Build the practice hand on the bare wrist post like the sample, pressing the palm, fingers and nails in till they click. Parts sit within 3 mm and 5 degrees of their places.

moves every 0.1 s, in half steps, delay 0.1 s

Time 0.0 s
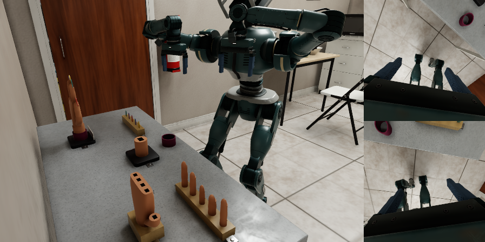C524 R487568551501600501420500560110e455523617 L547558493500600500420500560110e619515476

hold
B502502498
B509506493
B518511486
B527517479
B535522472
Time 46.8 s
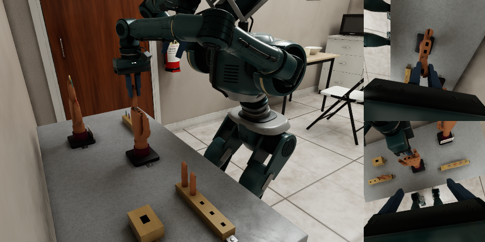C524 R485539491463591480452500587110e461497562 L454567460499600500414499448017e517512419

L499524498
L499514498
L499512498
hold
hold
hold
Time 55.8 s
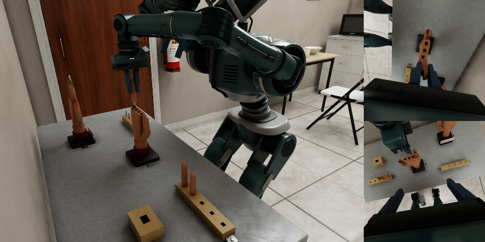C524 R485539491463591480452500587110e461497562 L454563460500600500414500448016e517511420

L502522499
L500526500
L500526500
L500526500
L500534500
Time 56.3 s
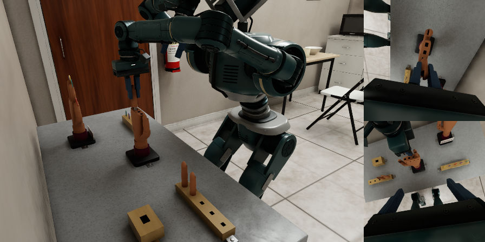C524 R485539491463591480451500587110e461497562 L454568460500600500414500448016e517513419

L500536500
L500534500
L499522498
L499508498e499498506
L500506500
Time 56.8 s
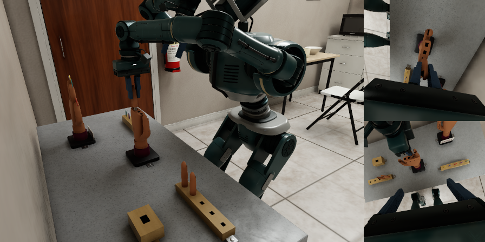C524 R485539491463591480452500587110e461497562 L454568460499600500414499448016e517513419

L500506500
hold
hold
L500500500
L500496500
hold
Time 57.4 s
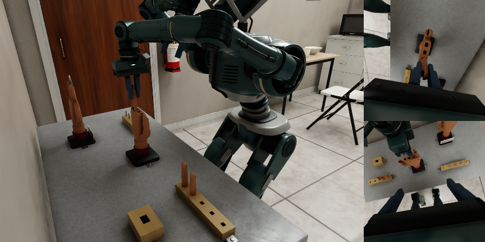C524 R484539491463591480452500587110e461497562 L454568460500600500414500448016e517513419

hold
hold
L500490500
L500480500
L500476500
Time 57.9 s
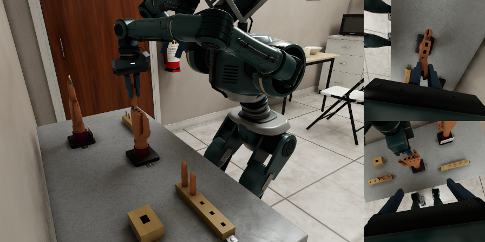C524 R484539491463591480451500587110e461497562 L454566460500600500414500448016e517512420

L500478500
hold
L500496500
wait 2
L501502502
L501506502
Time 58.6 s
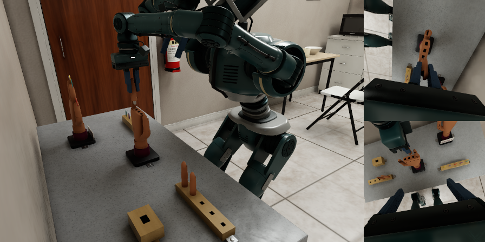C524 R485539491463591480451500587110e461497562 L454562460500600500414500448016e518510420

L503510501
L502514499
L500518500
L500522500
L500526500
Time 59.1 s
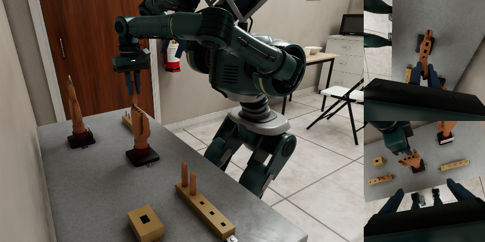C524 R485539491463591480451500587110e461497562 L454565460500600500414500448016e517512420

L500526500
L500524500
L500534500
L500536500
L500534500
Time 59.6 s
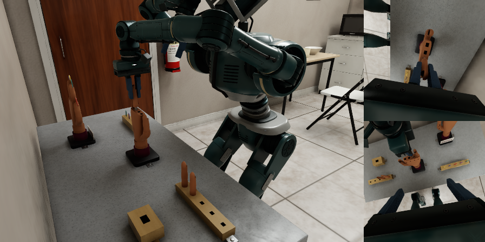C524 R485539491463591480451500587110e461497562 L454568460499600500414499448016e517513419

L501520497
L501506497
L501504497
hold
hold
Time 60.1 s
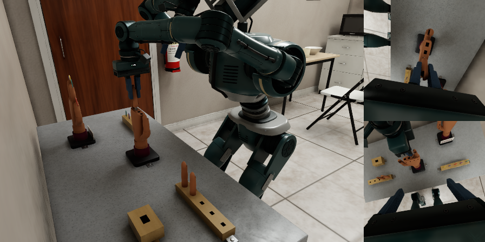C524 R484539491463591480452500587110e461498562 L454568460500600501414500448016e517513419

hold
L500500500
L500496500
hold
hold
hold
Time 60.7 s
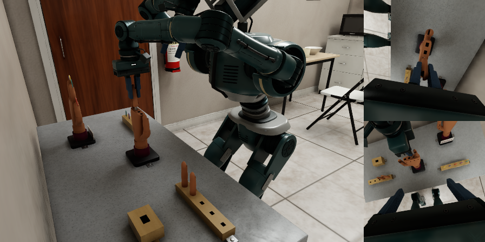C524 R485539491463591480451500587110e461497562 L454568460500600500414500448016e517513419

L500488500
L500478500
L500474500
L500478500
L500488500
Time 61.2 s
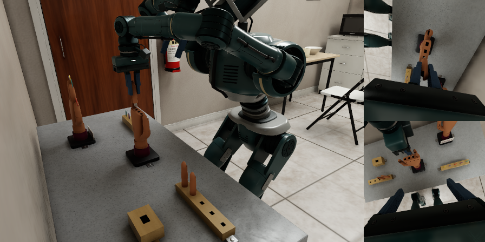C524 R485539491463591480451500587110e461497562 L454564460500600500414500448016e517511420

L500496500
hold
hold
L499510503
L501522504
L501526504
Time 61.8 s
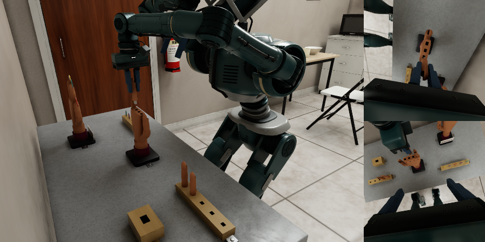C524 R485539491463591480451500587110e461497562 L454563460500600500414500448016e517511420

L499520503
L500516500
L500516500
L500516500e500500500
L500518500
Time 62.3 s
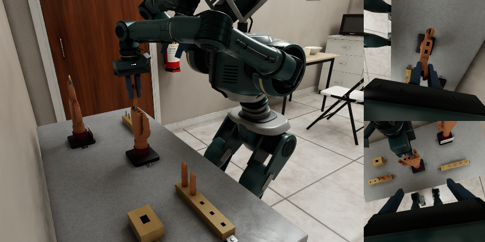C524 R485539491463591480452500587110e461497562 L454569461500600500414500449016e517513419

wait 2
L500500500
hold
L500502500
L500510500
L500520500
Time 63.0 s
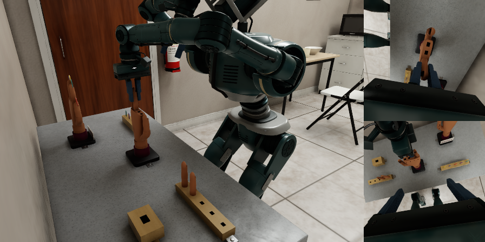C524 R485539491463591480452500587110e461497562 L454571461500600500414500448016e517513419

L500526500
L500534500
L498534501
hold
L498522501
L498512501
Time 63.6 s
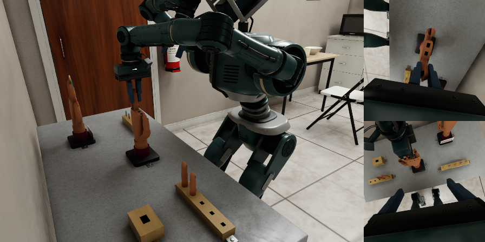C524 R485539491463591480451500587110e461497562 L454572461499600501414500448016e517514419

L498510501
hold
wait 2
L498504501
L498498501
hold
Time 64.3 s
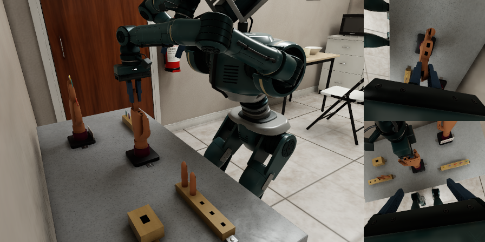C524 R485539491463591480452500587110e461497562 L454572461500600501414500448016e517514418

hold
L498498501499500498520
hold
hold
hold
L500500500
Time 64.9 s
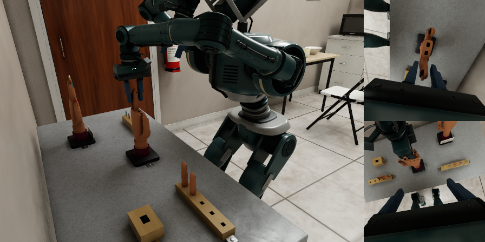C524 R484539491463591480452500587110e461497562 L454572461500600500414500448036e516514419

hold
L502500499
L508498487
L519494471500500500504
L536494448
L551498428
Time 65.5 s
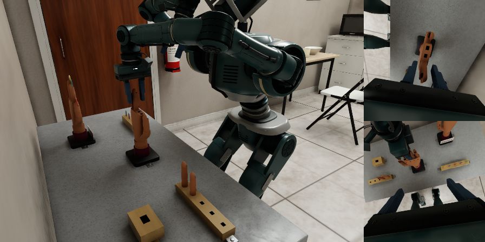C524 R484539491463591480451500587110e461497562 L456571458501600500414500448038e518513416

L560510420e565496427
L564526418e568502429
L566536419
L565540420
L563540421
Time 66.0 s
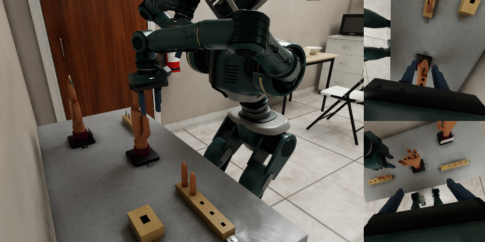C524 R485539491463591480451500587110e461497562 L472575436500600500414500448040e536514397

L565542420
L565542420e579522456
L561542422
L552546430
L542552444
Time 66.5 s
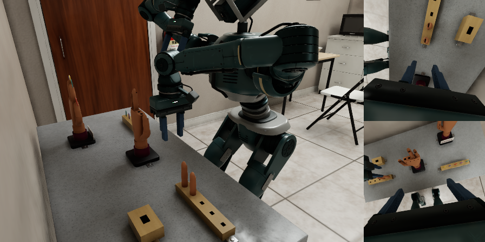C524 R485539491463591480451500587110e461497562 L489587414500600500414500448040e557521383

L526546464
L513534480
L505518492
hold
hold
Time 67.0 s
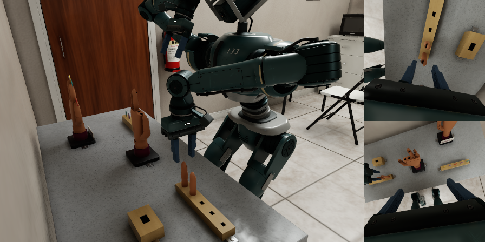C524 R484539491463591480452500587110e461497562 L496597405500600500414500448040e564527379

hold
L500510500500498500500
L500522500
L500536500
L498542501
L500538500
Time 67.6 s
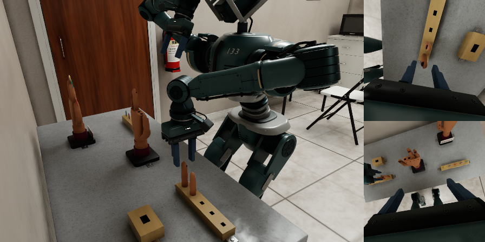C524 R485539491463591480451500587110e461497562 L496602405501600500415500448040e564529379

L500526500
L501514502
hold
L500500500
L500500500500500500460
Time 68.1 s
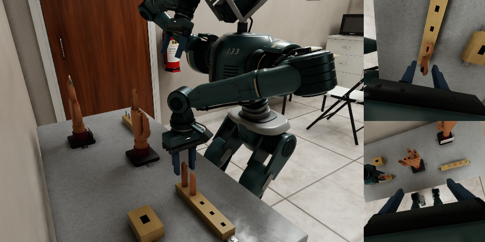C524 R485539491463591480451500587110e461497562 L496608405501600500415500448040e562531379

hold
L500500500
hold
hold
hold
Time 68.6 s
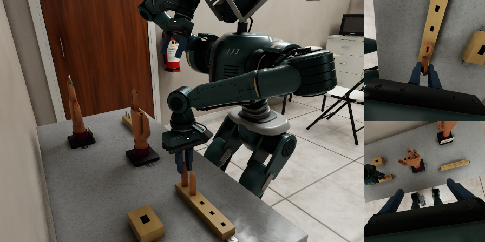C524 R485539491463591480452500587110e461497562 L496608405501600500415500448017e562531379

L500498500
L500486500
L500468500e507480503
L497444502
L491426508
L478418524
